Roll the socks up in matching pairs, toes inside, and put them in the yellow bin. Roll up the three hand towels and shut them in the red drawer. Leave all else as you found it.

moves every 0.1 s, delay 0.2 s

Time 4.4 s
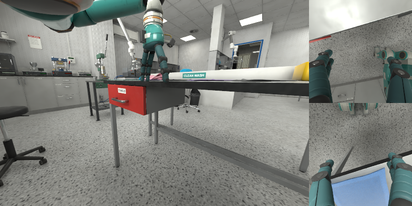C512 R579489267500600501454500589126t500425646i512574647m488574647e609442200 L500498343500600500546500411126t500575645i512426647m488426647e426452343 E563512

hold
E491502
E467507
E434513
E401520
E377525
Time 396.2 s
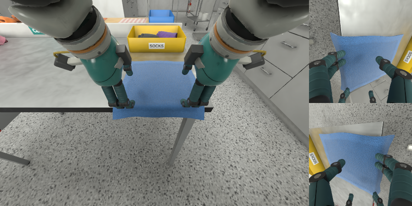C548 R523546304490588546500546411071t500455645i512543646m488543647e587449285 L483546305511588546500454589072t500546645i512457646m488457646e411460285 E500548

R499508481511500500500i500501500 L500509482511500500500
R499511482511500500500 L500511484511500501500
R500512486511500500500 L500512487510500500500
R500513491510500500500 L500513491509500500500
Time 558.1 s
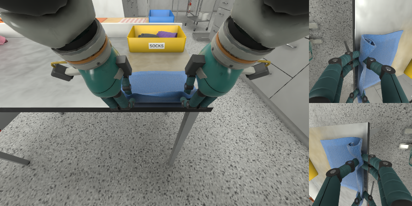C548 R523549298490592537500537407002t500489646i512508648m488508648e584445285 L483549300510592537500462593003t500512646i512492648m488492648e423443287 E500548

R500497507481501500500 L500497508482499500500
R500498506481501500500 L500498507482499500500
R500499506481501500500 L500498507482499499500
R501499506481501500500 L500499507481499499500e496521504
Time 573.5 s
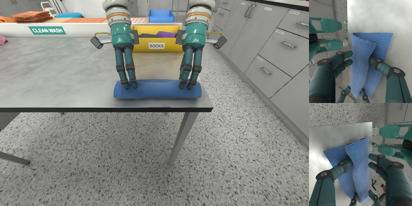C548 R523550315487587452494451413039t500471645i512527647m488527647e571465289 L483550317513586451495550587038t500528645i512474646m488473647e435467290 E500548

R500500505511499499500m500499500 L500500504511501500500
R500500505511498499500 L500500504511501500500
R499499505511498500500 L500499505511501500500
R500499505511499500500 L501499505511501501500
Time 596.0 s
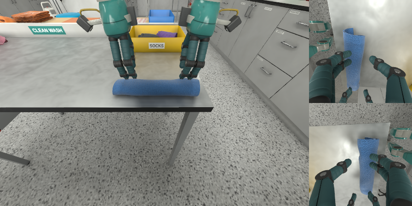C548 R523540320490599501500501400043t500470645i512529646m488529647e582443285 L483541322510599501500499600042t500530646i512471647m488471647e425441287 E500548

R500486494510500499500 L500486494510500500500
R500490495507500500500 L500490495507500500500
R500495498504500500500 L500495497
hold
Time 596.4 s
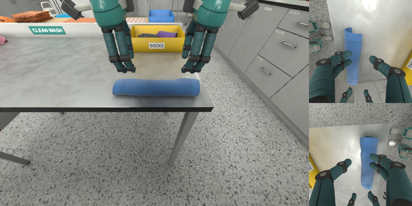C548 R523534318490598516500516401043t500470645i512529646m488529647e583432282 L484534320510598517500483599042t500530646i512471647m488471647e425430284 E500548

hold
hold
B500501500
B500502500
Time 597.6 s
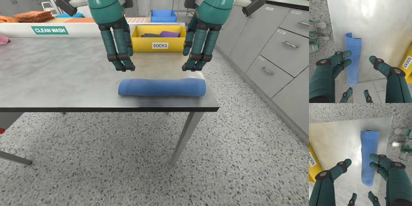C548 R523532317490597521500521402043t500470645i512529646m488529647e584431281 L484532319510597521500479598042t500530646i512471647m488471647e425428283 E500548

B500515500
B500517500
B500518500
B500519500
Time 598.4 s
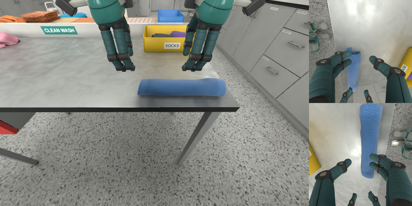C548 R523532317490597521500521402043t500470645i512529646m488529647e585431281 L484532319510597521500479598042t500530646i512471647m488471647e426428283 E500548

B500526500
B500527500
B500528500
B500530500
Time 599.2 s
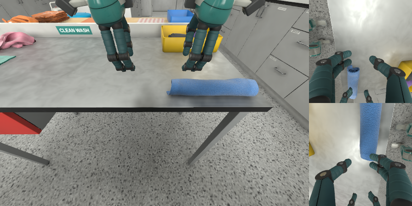C548 R523532317490597521500521402043t500470645i512529646m488529647e584431281 L484532319510597521500479598042t500530646i512471647m488471647e425428283 E500548

B500534500
B500535500
B499536500
B499536500
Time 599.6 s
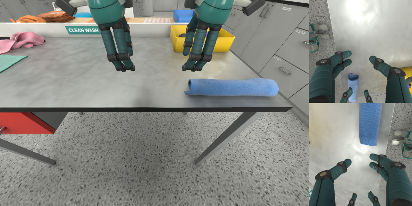C548 R523532317490597521500521402043t500470645i512529646m488529647e586431281 L484532319510597521500479598042t500530646i512471647m488471647e427428283 E500548

B500537500
B500538500
B500538500
B500539500
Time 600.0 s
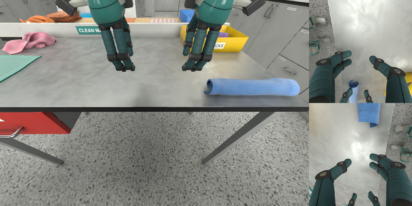C548 R523532317490597521500521402043t500470645i512529646m488529647e586431281 L484532319510597521500479598042t500530646i512471647m488471647e427428283 E500548

L500500500 B500539500
B500540500
B500540500
B500540500
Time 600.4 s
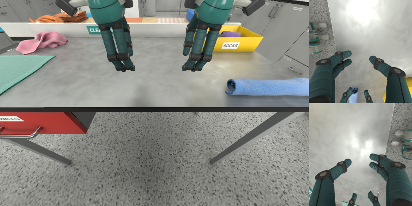C548 R523532317490597521500521402043t500470645i512529646m488529647e586431281 L484532319510597521500479598042t500530646i512471647m488471647e427428283 E500548

B500540500
B500541500
B500541500
B500541500
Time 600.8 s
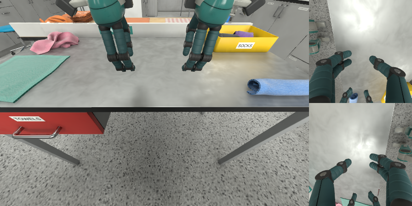C548 R523532317490597521500521402043t500470645i512529646m488529647e586431281 L484532319510597521500479598042t500530646i512471647m488471647e427428283 E500548

B500541500
B500541500
B500541500
B500540500
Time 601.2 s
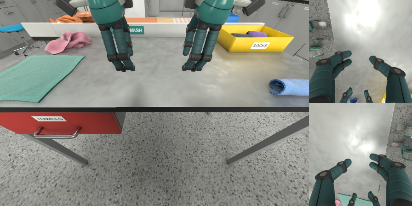C548 R523532317490597521500521402043t500470645i512529646m488529647e584431281 L484532319510597521500479598042t500530646i512471647m488471647e425428283 E500548

B500540500
B500541500
B500540499
B500539500
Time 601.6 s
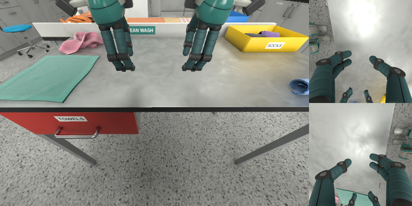C548 R523532317490597521500521402043t500470645i512529646m488529647e586431281 L484532319510597521500479598042t500530646i512471647m488471647e427428283 E500548

B500539500
B500538500
B500538500
B500538500
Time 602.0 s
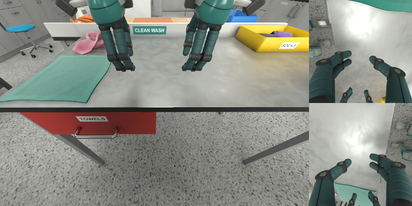C548 R523532317490597521500521402043t500470645i512529646m488529647e586431281 L484532319510597521500479598042t500530646i512471647m488471647e427428283 E500548

B500537500
B500536500
B500536500
B500535500
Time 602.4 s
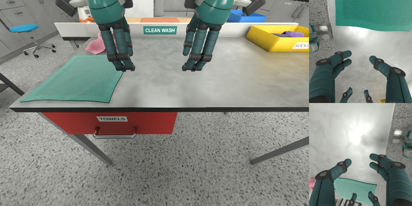C548 R523532317490597521500521402043t500470645i512529646m488529647e586431281 L484532319510597521500479598042t500530646i512471647m488471647e427428283 E500548

B500534500
B499533500
B499532500
B500531500
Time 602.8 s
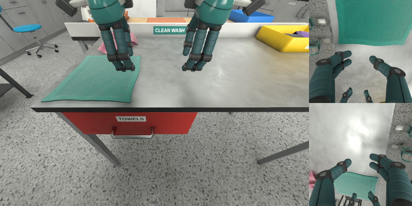C548 R523532317490597521500521402043t500470645i512529646m488529647e584431281 L484532319510597521500479598042t500530646i512471647m488471647e425428283 E500548

B500530500
B500528500
B500528500
B500527500
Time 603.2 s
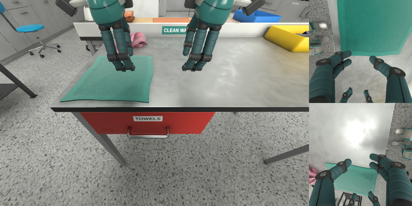C548 R523532317490597521500521402043t500470645i512529646m488529647e585431281 L484532319510597521500479598042t500530646i512471647m488471647e426428283 E500548

B500526500
B500524500
B500523500
B500522500
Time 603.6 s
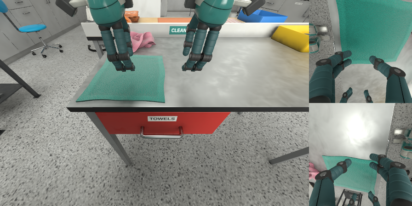C548 R523532317490597521500521402043t500470645i512529646m488529647e585431281 L484532319510597521500479598042t500530646i512471647m488471647e426428283 E500548

B500521500
B500519500
B500518500
B500517500
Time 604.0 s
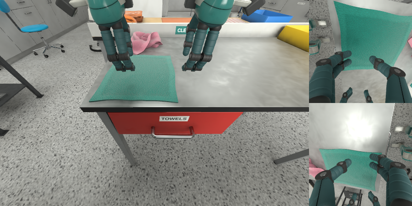C548 R523532317490597521500521402043t500470645i512529646m488529647e585431281 L484532319510597521500479598042t500530646i512471647m488471647e426428283 E500548

B500515500
B500513500
B500512500
B500511500
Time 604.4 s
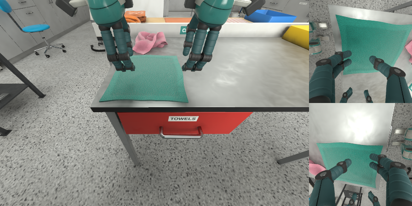C548 R523532317490597521500521402043t500470645i512529646m488529647e585431281 L484532319510597521500479598042t500530646i512471647m488471647e426428283 E500548

B500510500
B500508500
B500506500
B500505500
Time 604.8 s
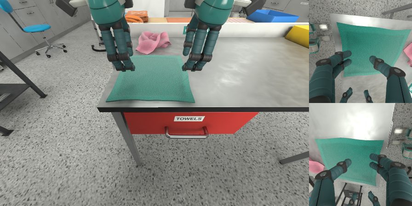C548 R523532317490597521500521402043t500470645i512529646m488529647e584431281 L484532319510597521500479598042t500530646i512471647m488471647e425428283 E500548

hold
B500502500
hold
hold
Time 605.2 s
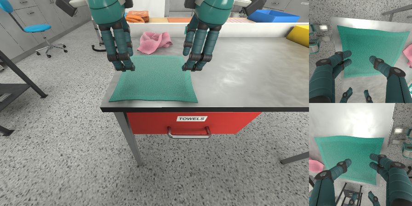C548 R523532317490597521500521402043t500470645i512529646m488529647e584431281 L484532319510597521500479598042t500530646i512471647m488471647e425428283 E500548

hold
R499504497498500500500t500492500i500508500m500508500 L499504497498500500500t500507500i500493500m500493500
R497508494495500500500t500484500i500516500m500516500 L497508494495500500500t500516500i500484500m500485500
R495512491492500500500t500483500i500517500m500517500 L496512492492500500500t500517500i500483500m500483500
R495515490491500500500t500489500 L495515492491500500500
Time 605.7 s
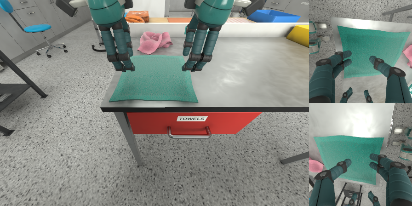C548 R523532317490598520500520402045t500468645i512530646m488530647e584431282 L483533318510598520500480598044t500531646i512470647m488470647e425428283 E500548

R496518490490500500500 L496518492490500500500
R496518492490500501500i500502500 L496519493490500500500
R496518494489500501500t500499500 L498519494490500499500
R498519495489500500500 L498519496490501499500e501521505
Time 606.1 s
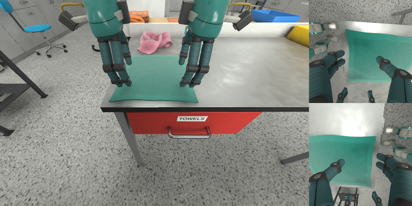C548 R521538313490599509500509400076t500453646i512546647m488546647e582437284 L482538315510599508500492600075t500547646i512455647m488455647e423435285 E500548

R499520497491500500500 L499519499491501500500
R500519500493500500500 L500519500492500500500
R500517500494500500500 L500517500495500500500
R500511500e496509503 L499511500497500500500
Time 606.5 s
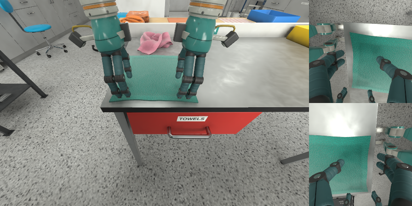C548 R520547310490599492500492400078t500452646i512547647m488547647e580447287 L481548313510599492501508600077t500548646i512454647m488453647e423445287 E500548

R500506498e497501501 L500505498499500500500
R500502496501500500500 L500503495501500500500
R500501493502500500500 L500502492503500500500
R501503491503500500500 L500502490503500500500
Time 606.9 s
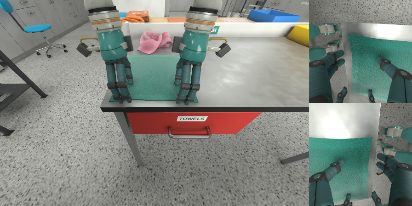C548 R520552310490599486500486401078t500452646i512547647m488547647e579452288 L480552312510598486500514599077t500548646i512454647m488453647e423450288 E500548

R500502490503500500500 L499502489502500500500
R500501490503500500500 L499502489502500500500
R500502490503500500500t500501500 L500502489503500501500
R500502490503500500500 L500502489503500501500e505490500
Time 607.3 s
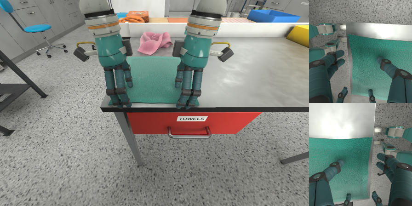C548 R520553307490599490500490401078t500451646i512547647m488547647e580450287 L481553309511599490501510600078t500549646i512453647m488453647e423448288 E500548

R500501490503500500500e497492500 L500502488503500500500t500499500e505490500
R500501490503500500500e496492500 L500502489502500500500e503492499
R499502490503500500500e496493499 L500502489502500500500
R500502491502500500500 L500502489502500500500
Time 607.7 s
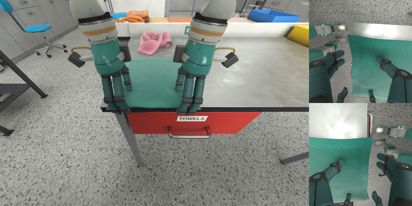C548 R520553302490599495500495400078t500451645i512547647m488547647e579447287 L480554304510599495501505600078t500549646i512453647m488453647e424443288 E500548

R500501492502500500500t500501500 L500502491502500500500
R500501494 L500501494
Lt500498500
R500500499500500500500 L500501499
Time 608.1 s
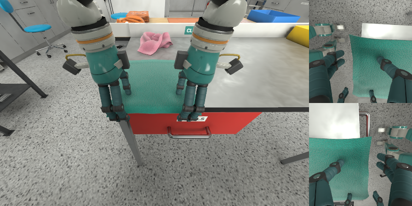C548 R520554298490599500500499400078t500452645i512547647m488547647e578444287 L480554300510599500501500600078t500549645i512453647m488453647e426441287 E500548

Rt500501500 L500501500500499500500
hold
hold
hold
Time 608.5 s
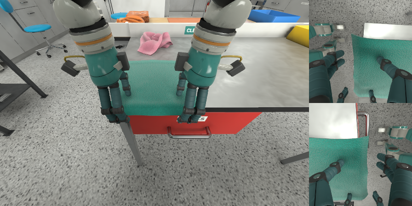C548 R520554297490599500500500400078t500452645i512547647m488547647e578444287 L481554299510599500500500600078t500548645i512453647m488453647e426440287 E500548

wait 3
R500500500504500500500 L499500500503500500500
R500500500508500500500 L499500499507500500500e501496500
R500500499512500500500 L500500498511500501500e498500500
R500501499515500500500 L500501498515500501500t500500501
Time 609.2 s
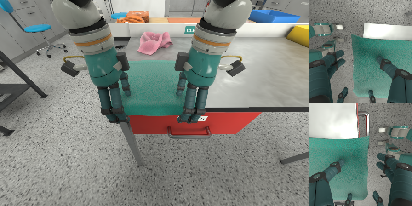C548 R520554297490599502500502400077t500452645i512547647m488547647e578443287 L480554299510599502500498600077t500547645i512453647m488453647e426440287 E500548

R499503500516500500500t500499500 L500503499517500500500t500501500
R500507499516500500500 L500508499516500500500
R499508500517500500500 L501508501516500500500
R499508501517500500500 L500508502517500499500
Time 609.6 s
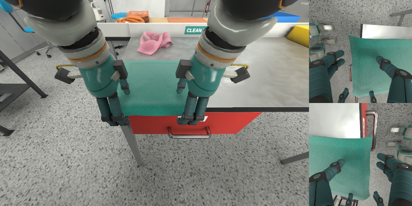C548 R520554297490598519500519402077t500453645i512547647m488547647e576443287 L480555299509598519500480598077t500547646i512453647m488453647e426442287 E500548

R499508501517500501500 L500508501517500499500
R499507501517500501500 L500508501517500500500
R500506502517500500500 L501507502517500500500
R500506502517500500500 L500506503517500500500
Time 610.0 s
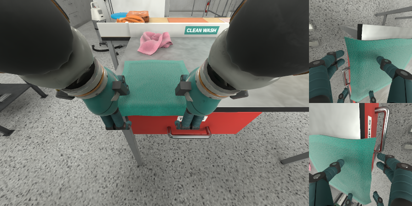C548 R520558298490589545500545411078t500452645i512547647m488547647e576455288 L480558299510589545500455589078t500548645i512453647m488453647e424453289 E500548

R500505503517501500500 L500504503517500500500
R500502503516501500500 L500503503516500500500
R500499503513500500500 L500500504513500501500
R500497502510500500500 L500497504509500501500
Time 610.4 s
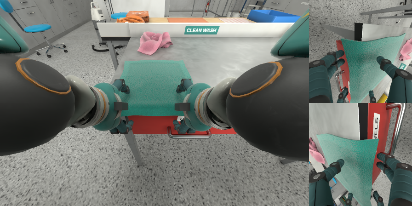C548 R520560299490575566500566425078t500452645i512547647m488547647e573467289 L480560301511574566500434575078t500548645i512453647m488453647e427465289 E500548

L500498502505500500500
hold
hold
R500499499t500504500i500496500m500496500 L500499499t500496500i500504500m500504500
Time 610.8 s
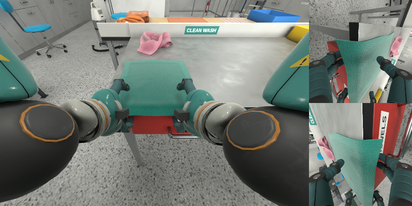C548 R520559301490564576499576436078t500452645i512547647m488547647e570472289 L480560302510564576500424565078t500548645i512453647m488453647e430471289 E500548

R501498498t500505500i500495500m500495500 L500498498t500495500i500505500
R501497498i500495500 L500497498m500504500
R500497499t500503500i500495500m500495500 L500497498t500495500i500505500m500505500
R499497499t500504500i500495500m500495500 L500497498t500495500i500505500m500505500
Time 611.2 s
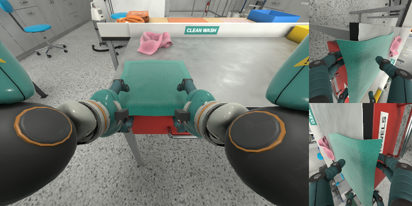C548 R520559300490564576500576435073t500454645i512545647m488545647e570472289 L480559302511564576500424564073t500545645i512456647m488456647e430471289 E500548

R500498498t500505500i500495500m500495500e496497501 L500497498i500505500m500505500
R500498497t500505500i500495500m500495500 L500497498t500495500i500505500m500505500
R500497497t500505500i500495500m500495500 L500498498t500495500i500505500m500505500
R500497498t500505500i500495500m500495500 L500498498t500495500i500505500m500505500
